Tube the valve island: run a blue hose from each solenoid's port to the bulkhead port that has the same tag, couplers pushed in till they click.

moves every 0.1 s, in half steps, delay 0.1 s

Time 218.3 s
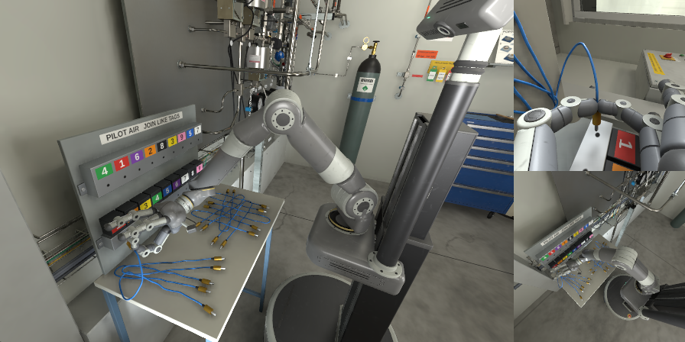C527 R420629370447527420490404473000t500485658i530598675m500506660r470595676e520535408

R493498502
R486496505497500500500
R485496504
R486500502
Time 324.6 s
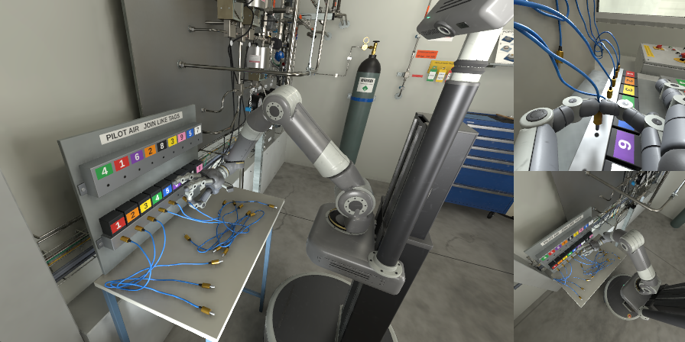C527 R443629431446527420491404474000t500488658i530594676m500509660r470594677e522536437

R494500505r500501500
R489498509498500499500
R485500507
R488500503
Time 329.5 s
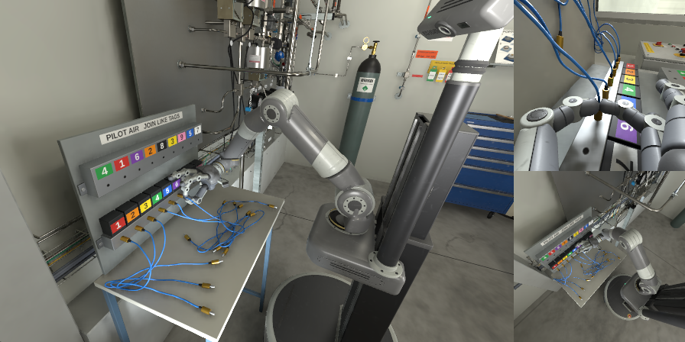C527 R438628437447527419490404474000t500488659i530594676m500509661r470594676e520539441

hold
hold
Rt500515489i500503499m500476482r500503499
R500500500t500503494i500512494m500491491r500515493
Rt500489498i500522488m500510497r500519490
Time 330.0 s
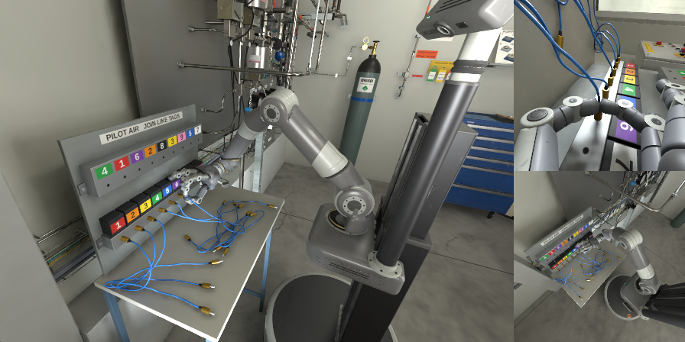C527 R438628437447527419491404474000t500487659i530597675m500509661r470598675e520538441

R503500502t500484500i500521487m500517499r500522486
R512496511503500500500t500483501i500516489m500519500r500516489e504494495
R524490518506500499500t500490501i500512490m500512501r500513490e510486493
R542482524514502495500m500504501e528466478
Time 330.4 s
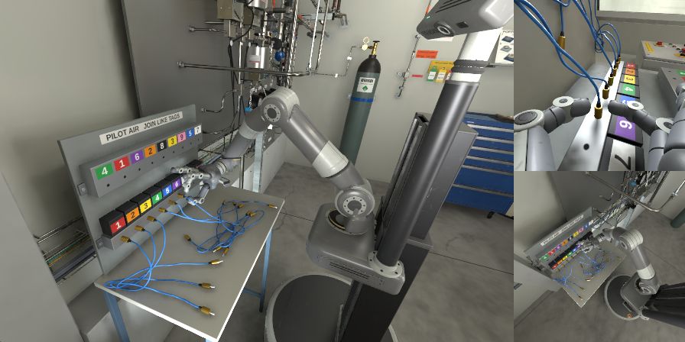C527 R440627439447528420490404473028t500474658i530618662m500525660r470620661e521538441

R558476525524504491500i500505496
R565474513538504486500
R564476500544504480500
R563480484543502475500t500501500
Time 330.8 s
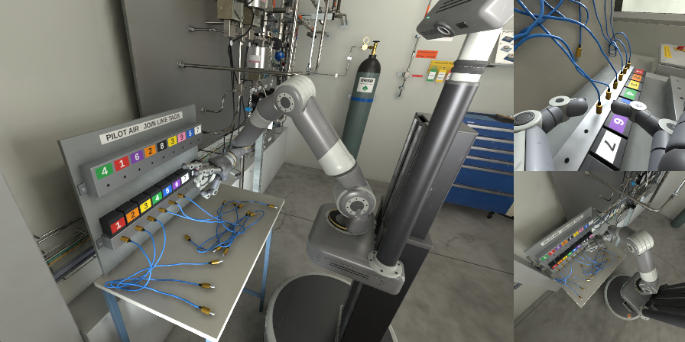C527 R452623443448548430482413454032t500471658i530625657m500527660r470624657e530527432

R561488470540498470500
R553502445530490462500
R545516419519486454500
R532530402517486453500
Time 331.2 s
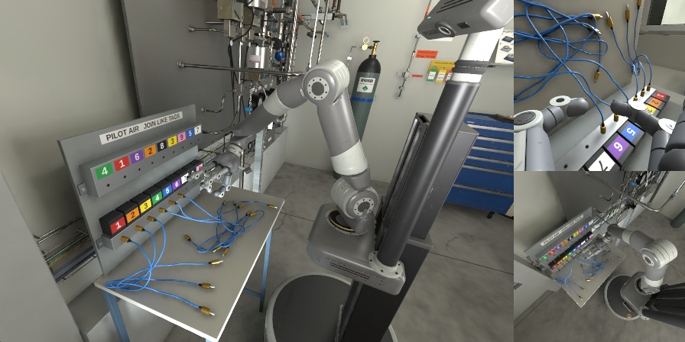C527 R465622434465575444465434434031t500472658i530625657m500526660r470624657e547515417

R520536391522486459500
R503540391531490468500
R490542399538494478500
R477534413543500492500
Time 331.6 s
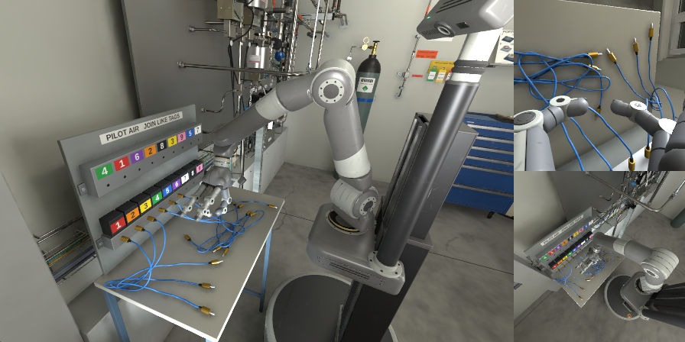C527 R468632409494592462455463419031t500472658i530624657m500526660r470624657e549516402

R462522430544506505500
R447520461542512514500
R434532496538514516500
R437540521526512512500
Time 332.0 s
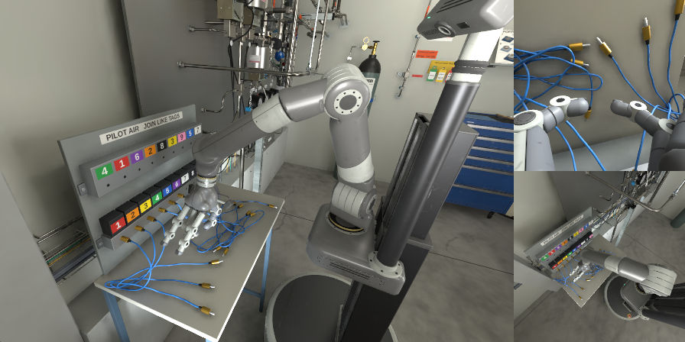C527 R459637400488599490451485414031t500472658i530624657m500526660r470624657e551518390

R451542536515510506500
R466536542508508503500
R477528535503506502500
R487516521r500500499
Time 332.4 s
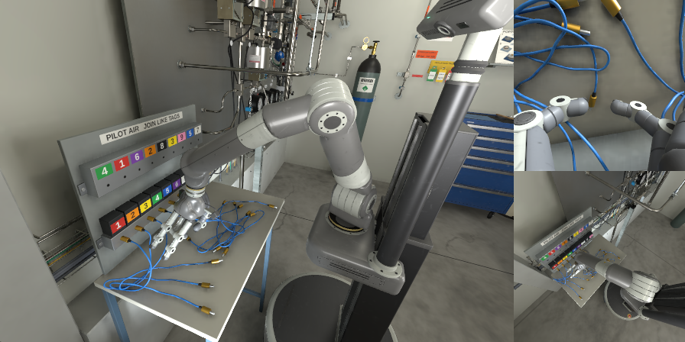C527 R449646408485599502445493417031t500472658i530624657m500526660r470625657e540527381

R494506508500502500500
R499500502
Rr500504495
hold
